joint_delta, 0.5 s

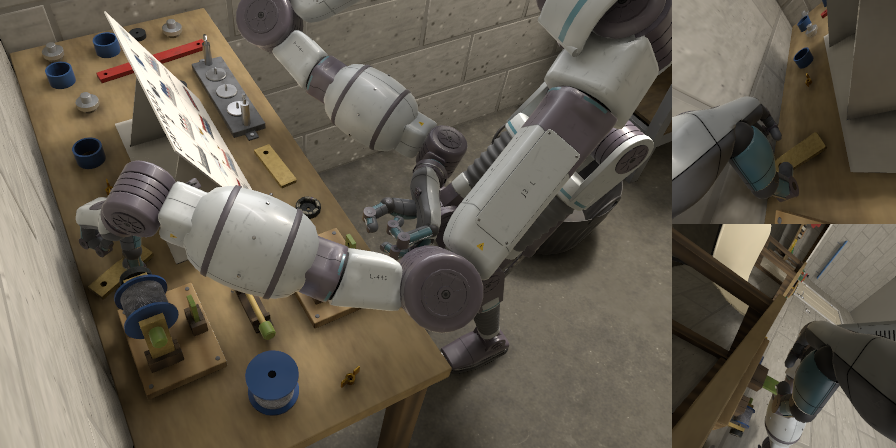R joints 93 13 -125 128 -50 -83 13, 453 206 67, 99 16 3, -16 99 2, 15, tips 24 33 134, 26 83 135, 9 54 93. L joints 80 25 -42 79 56 -70 -26, 890 95 44, 12 9 -99, -57 82 0, 27, tips 25 -25 133, 25 -91 135, 9 -54 93. Torso joints 422. Base. Camera 780 831 933, -24 -60 -76, -94 34 3

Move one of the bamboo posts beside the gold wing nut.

R500500500500500500500499t500500500i500500500m500500500 L475497490486491536488499t499500500i500500500m500500500
